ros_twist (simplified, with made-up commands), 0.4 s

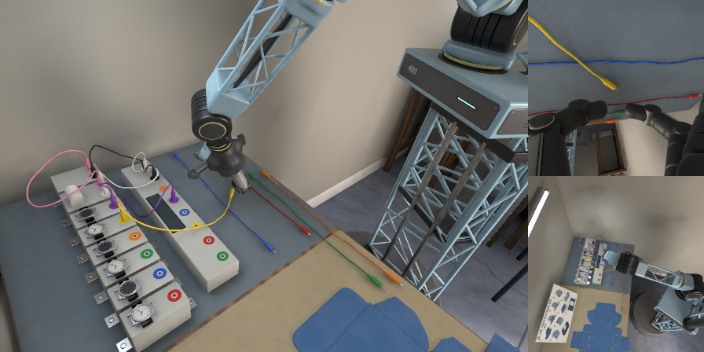R 654 -21 61, -22 -36 -91, 49 -85 22, 23, tips 0 -24 158, 30 125 157, 0 22 160, -30 124 157. Base. Camera 756 662 612, -22 -76 -61, -97 21 9

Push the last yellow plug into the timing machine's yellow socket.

twist: {linear: {x: 0.000, y: 0.003, z: -0.015}, angular: {x: -0.05, y: 0.22, z: 0.98}}
gripper: {position: 0.023}
thumb: {thumb_x: 0.000, thumb_y: 0.000, thumb_z: 0.000}
index: {index_x: 0.000, index_y: 0.000, index_z: 0.000}
middle: {middle_x: 0.000, middle_y: 0.000, middle_z: 0.000}
ring: {ring_x: 0.000, ring_y: 0.000, ring_z: 0.000}
cmd_vel: {linear: {x: 0.000, y: 0.000}, angular: {z: 0.000}}
